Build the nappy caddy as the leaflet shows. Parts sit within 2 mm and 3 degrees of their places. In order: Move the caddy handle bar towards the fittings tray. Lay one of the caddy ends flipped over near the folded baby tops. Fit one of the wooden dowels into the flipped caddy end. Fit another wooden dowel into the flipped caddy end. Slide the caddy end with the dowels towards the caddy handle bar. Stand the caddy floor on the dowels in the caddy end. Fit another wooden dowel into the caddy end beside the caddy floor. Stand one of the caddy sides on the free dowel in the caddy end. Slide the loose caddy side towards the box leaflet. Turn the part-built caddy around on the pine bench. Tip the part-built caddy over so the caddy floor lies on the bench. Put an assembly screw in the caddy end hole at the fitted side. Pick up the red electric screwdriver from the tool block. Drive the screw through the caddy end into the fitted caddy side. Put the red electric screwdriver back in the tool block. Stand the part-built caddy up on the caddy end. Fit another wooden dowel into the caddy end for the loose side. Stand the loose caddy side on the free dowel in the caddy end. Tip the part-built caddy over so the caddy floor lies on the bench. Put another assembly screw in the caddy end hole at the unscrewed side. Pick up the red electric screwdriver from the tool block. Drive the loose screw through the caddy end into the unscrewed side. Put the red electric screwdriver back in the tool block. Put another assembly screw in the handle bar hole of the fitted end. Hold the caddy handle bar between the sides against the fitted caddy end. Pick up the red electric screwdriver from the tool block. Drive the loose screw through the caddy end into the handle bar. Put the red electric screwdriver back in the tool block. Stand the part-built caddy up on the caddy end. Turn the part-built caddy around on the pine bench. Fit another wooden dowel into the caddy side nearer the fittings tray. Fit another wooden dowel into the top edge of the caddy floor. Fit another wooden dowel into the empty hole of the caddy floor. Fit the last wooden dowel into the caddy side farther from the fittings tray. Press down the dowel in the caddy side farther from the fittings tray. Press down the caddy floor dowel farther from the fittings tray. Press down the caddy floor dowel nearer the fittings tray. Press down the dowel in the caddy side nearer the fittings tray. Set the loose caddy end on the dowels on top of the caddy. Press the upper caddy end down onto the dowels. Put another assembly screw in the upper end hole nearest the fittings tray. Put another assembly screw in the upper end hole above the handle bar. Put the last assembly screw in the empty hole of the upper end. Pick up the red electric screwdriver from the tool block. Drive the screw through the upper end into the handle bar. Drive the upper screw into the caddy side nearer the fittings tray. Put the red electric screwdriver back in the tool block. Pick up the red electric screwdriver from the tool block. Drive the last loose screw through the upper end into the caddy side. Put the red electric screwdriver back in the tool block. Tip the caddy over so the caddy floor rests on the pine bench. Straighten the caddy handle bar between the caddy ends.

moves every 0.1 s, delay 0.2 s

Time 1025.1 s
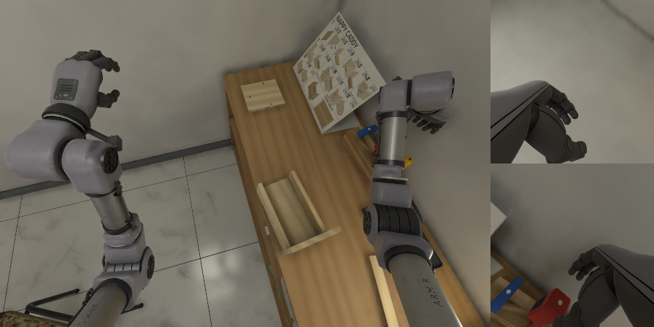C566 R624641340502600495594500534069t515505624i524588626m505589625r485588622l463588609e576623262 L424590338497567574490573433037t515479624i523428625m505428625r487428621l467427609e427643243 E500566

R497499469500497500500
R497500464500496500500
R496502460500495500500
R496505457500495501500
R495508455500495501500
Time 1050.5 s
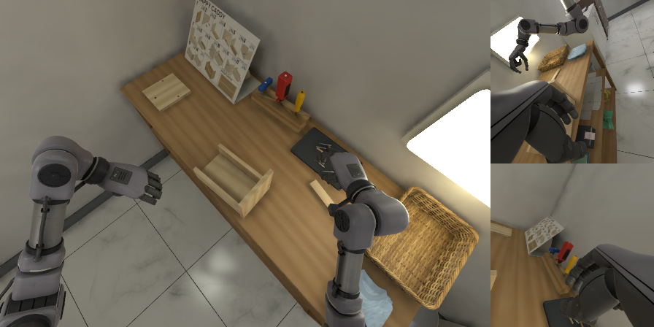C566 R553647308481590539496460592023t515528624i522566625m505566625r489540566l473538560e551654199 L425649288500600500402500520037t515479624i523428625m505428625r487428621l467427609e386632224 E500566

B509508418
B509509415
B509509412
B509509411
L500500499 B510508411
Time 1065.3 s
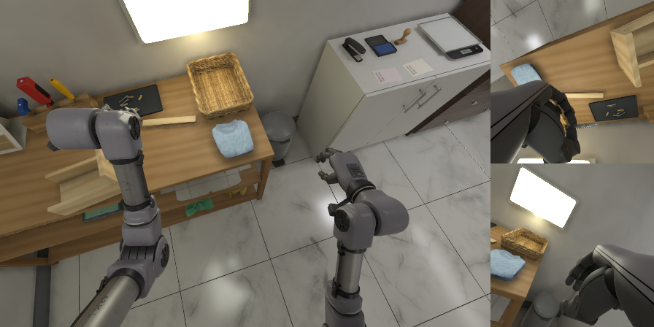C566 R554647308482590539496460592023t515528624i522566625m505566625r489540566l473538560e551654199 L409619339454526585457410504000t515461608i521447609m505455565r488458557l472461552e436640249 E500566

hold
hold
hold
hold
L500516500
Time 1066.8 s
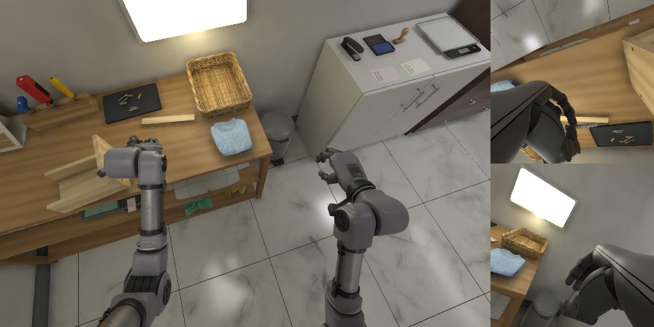C566 R554647308482590539496460592023t515528624i522566625m505566625r489540566l473538560e551654199 L408661339453526585457410504000t515461608i521447609m505455565r488458557l472461552e437650228 E500566

L500506499
hold
Lt502496499
hold
hold
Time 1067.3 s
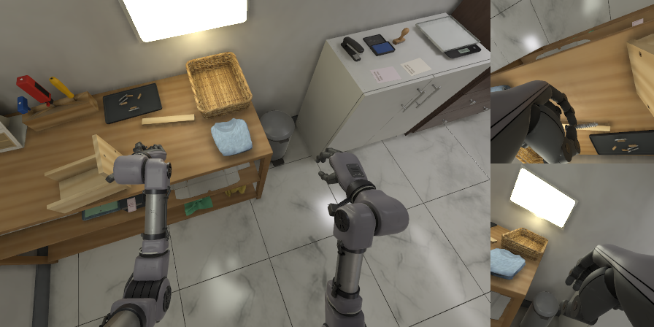C566 R554647308482590539496460592023t515528624i522566625m505566625r489540566l473538560e551654199 L408667339454526585457410504000t515461608i521447609m505455565r488458557l472461552e437651226 E500566

L499499501
hold
hold
hold
L489501500
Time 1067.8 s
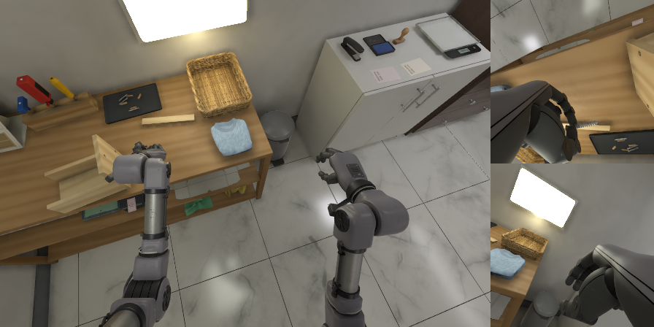C566 R554647308482590539496460592023t515528624i522566625m505566625r489540566l473538560e551654199 L408667339454526585457410504000t516461608i521447610m505455565r488458557l472461552e436651227 E500566

L477503501500501500500
L464505501501502500500
L459506500501502499500
L460505498
L466503496
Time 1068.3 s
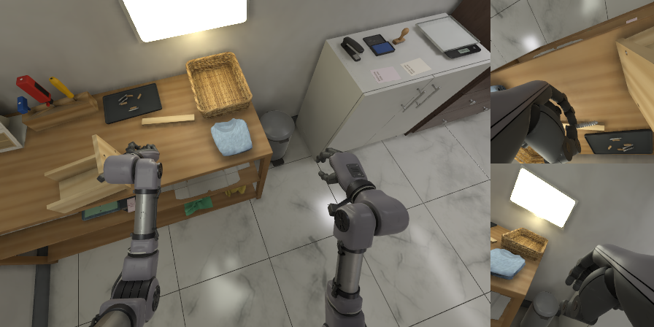C566 R554647308482590539496460592023t515528624i522566625m505566625r489540566l473538560e551654199 L398668340455525586457410504000t516461608i521447610m505455565r488458557l472461552e423650225 E500566

L475502495
L483502494
L492501496
hold
hold
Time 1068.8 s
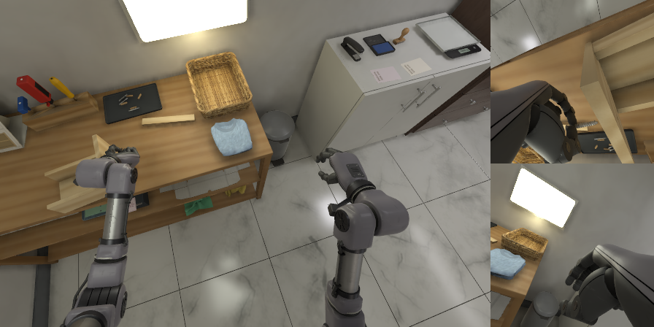C566 R554647308482590539496460592023t515528624i522566625m505566625r489540566l473538560e551654199 L384669338456526586456410504000t516461608i521447610m505455565r488458557l472461552e411647222 E500566

hold
L497500499
L495500498
L494500497
L496500498
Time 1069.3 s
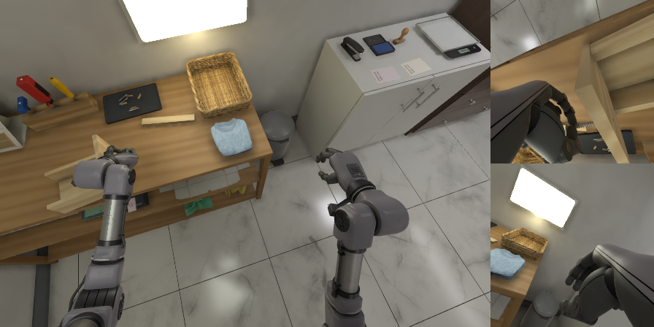C566 R554647308482590539496460592023t515528624i522566625m505566625r489540566l473538560e551654199 L383669338456526586456410504000t516461608i521447610m505455565r488458557l472461552e410647222 E500566

L497501498
L497500499
L497501499
L497501500
L497501499
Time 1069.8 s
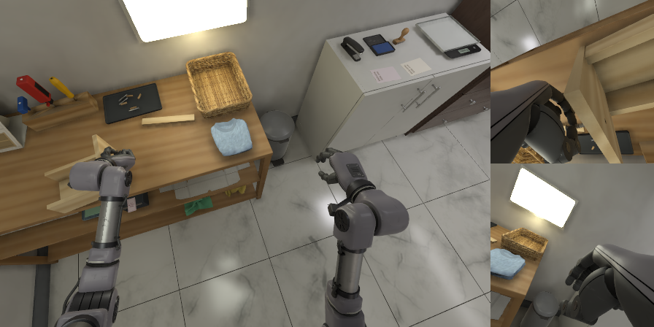C566 R554647308482590539496460592023t515528624i522566625m505566625r489540566l473538560e551654199 L381670337456526586456410504000t516461608i521447610m505455565r488458557l472461552e408646221 E500566

L498500498
L498499497
L498498498
L497498500
L497499501
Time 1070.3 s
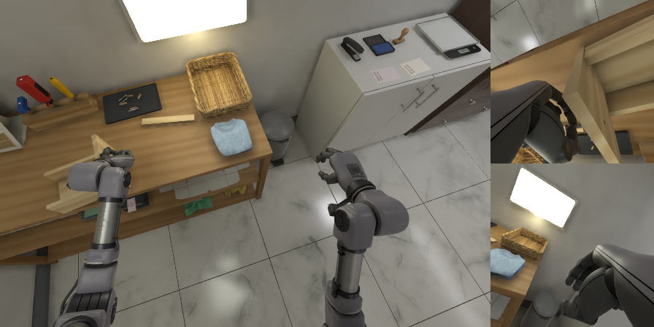C566 R554647308482590539496460592023t515528624i522566625m505566625r489540566l473538560e551654199 L381670336456526586456410504000t516461608i521447610m505455565r488458557l472461552e407646220 E500566

L497500500
L498501499
L497501498
L497501498
hold
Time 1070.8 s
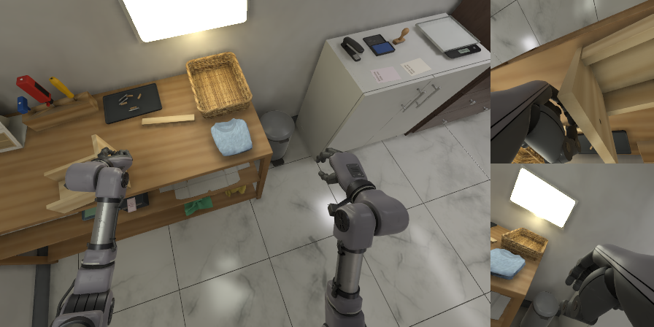C566 R554647308482590539496460592023t515528624i522566625m505566625r489540566l473538560e551654199 L380669336456525586456410504000t516461608i521447610m505455565r488458557l472461552e406646220 E500566

hold
L500500500
hold
Lt501498499i500503498
Lt500499499i500501499
Lt500501500i500499500
hold
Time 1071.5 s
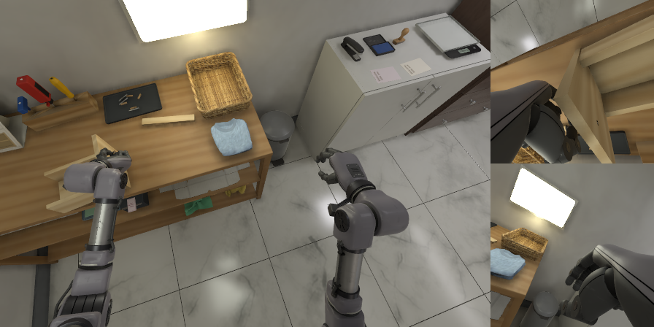C566 R554647308482590539496460592023t515528624i522566625m505566625r489540566l473538560e551654199 L379670336456526586456410504000t516461608i521447610m505455565r488458557l472461552e405645220 E500566

Lt500501500i500499500
Lt500502500i500499500
Lt500503500i500497500
Lt500507500i501493500m500501503r500501503l500501502
Li501493500m500501505r500501505l500501504
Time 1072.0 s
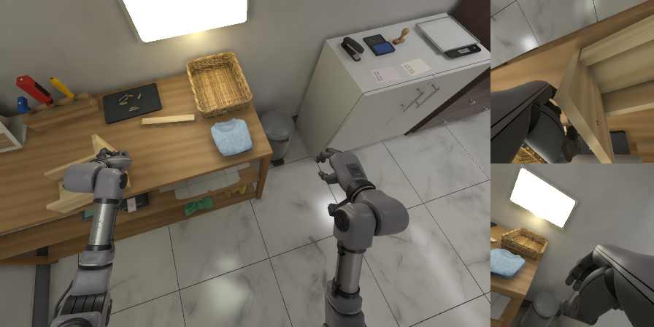C566 R554647308482590539496460592023t515528624i522566625m505566625r489540566l473538560e551654199 L379670336456526586456410504000t516463608i522445610m505455565r488458557l472461552e405645220 E500566

Lm500500506r500502506l500502505
Lm500500506r500501505l500501505
Lr500500504
Lm500500503r500500503l500500502
Ll500500501
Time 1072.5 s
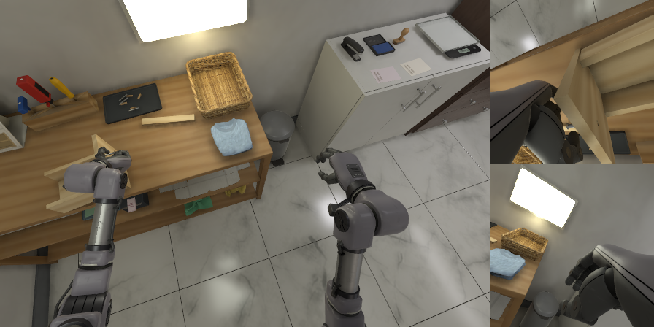C566 R554647308482590539496460592023t515528624i522566625m505566625r489540566l473538560e551654199 L379670336456526586456410504008t515470608i522438610m505456572r489460564l473463558e405645220 E500566

Lm500500501
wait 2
L507497493
L516495487
L528495488
L535495496
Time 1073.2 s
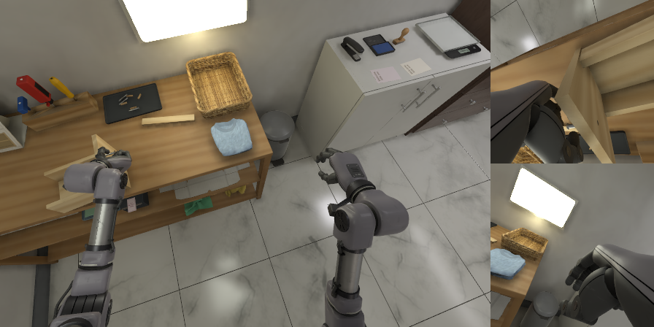C566 R553647308482590539496460592023t515528624i522566625m505566625r489540566l473538560e551654199 L380669334456526586457410504008t515470608i522438610m505456574r489460566l473462559e406646217 E500566

L537495502
L531496504
L524497503
L518498503
L510499502
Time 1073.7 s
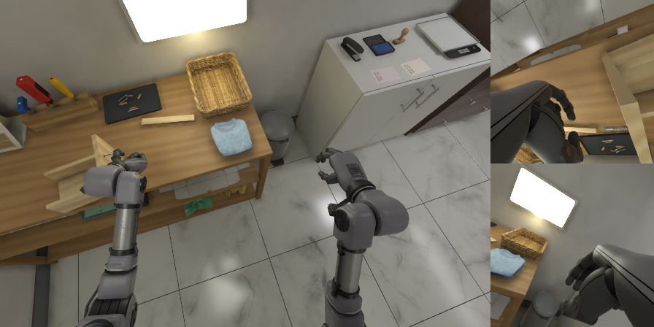C566 R554647308482590539496460592023t515528624i522566625m505566625r489540566l473538560e551654199 L396667332456526586456410504008t515470608i522438610m505456574r489460566l473462559e422651218 E500566

hold
hold
hold
hold
hold
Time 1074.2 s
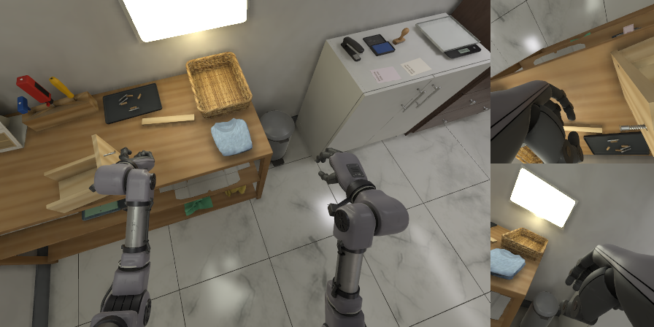C566 R554647308482590539496460592023t515528624i522566625m505566625r489540566l473538560e551654199 L400666333456526586456410504008t515470608i522438610m505456574r489460566l473462559e425651219 E500566

hold
L500501499
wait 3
B501501499
B508505493
B522512482
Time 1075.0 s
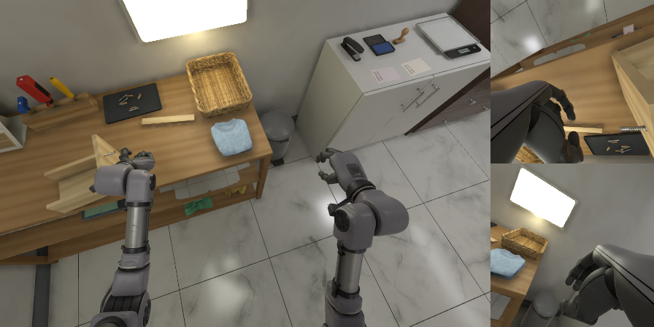C566 R554647308482590539496460592023t515528624i522566625m505566625r489540566l473538560e551654199 L400667333456526586456410504008t515470608i522438610m505456574r489460566l473462559e425651219 E500566

B536520470
L498497506500500501500 B545525463
B547526461
B541523466
B529517476
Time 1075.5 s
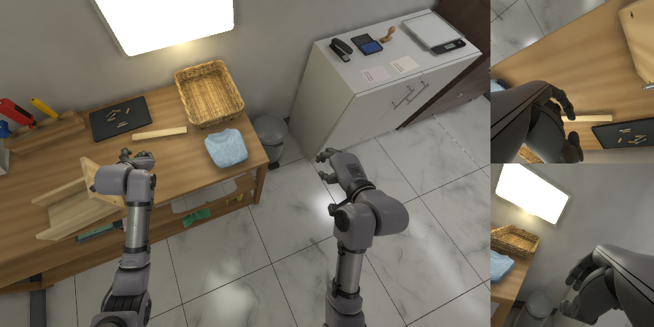C566 R553647308481590539496460591023t515528624i522566625m505566625r489540566l473538560e551654199 L400666333455525586457410504008t515470608i522438610m505456574r489460566l473462559e426652219 E500566

B514508488
hold
L502502496
hold
hold
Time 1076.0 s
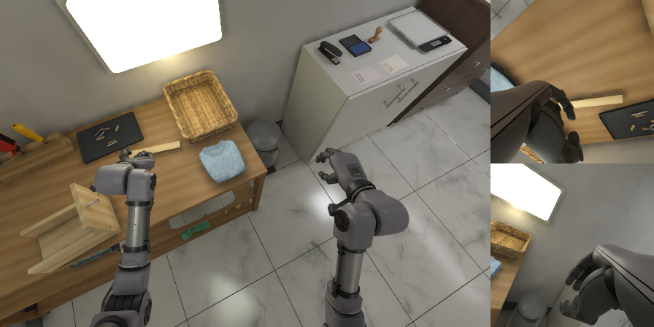C566 R554647308482590539496460592023t515528624i522566625m505566625r489540566l473538560e551654200 L400667333455526586457410505008t515470608i522438610m505456574r489460566l473462559e425651219 E500566

hold
hold
hold
Lt500502503i500496505m500500503r500500501
Lt499512512i501484514m500496521r500501512l500501504
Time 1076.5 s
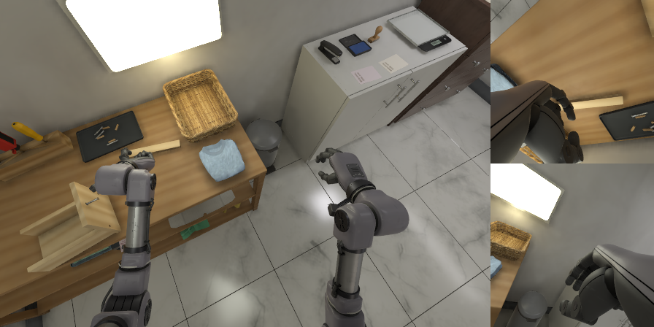C566 R554647308482590539496460592023t515528624i522566625m505566625r489540566l473538560e551654199 L400667333455526586457410505008t515470608i522438610m505456574r489460566l473462559e426651219 E500566

Lt500526516i503468515m500475542r500490538l501500524
Lt500537511i503463508m500451545r498462553l496478546
Lt501530504i502476502m500443530r495436542l490448543
Lm500461511r495443519l487436520
Lt500508499i500496499m500480501r497471502
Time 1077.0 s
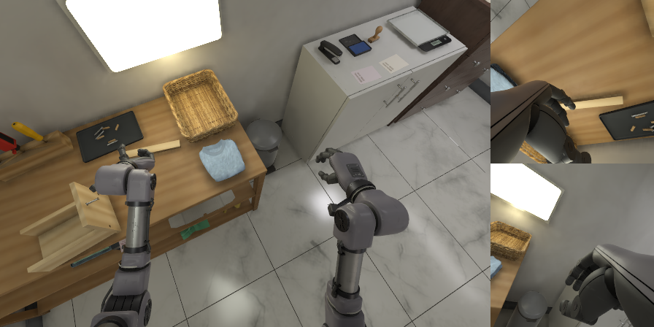C566 R554647308482590539496460592023t515528624i522566625m505566625r489540566l473538560e551654199 L400667333455526586457410505084t515505624i526398625m505414624r487428620l470444605e426651219 E500566

Lr499488498l496483495
Ll499494497
hold
Lm500499500
hold
